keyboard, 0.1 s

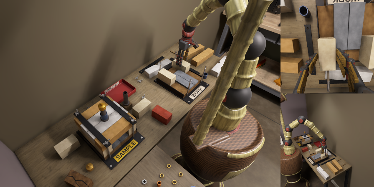R 304 871 1102, 0 100 0, -70 0 -72, 63. Base. Camera 981, 0 74 67, 100 0 0

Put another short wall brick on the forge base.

> a8 r13 s10 e2 z10
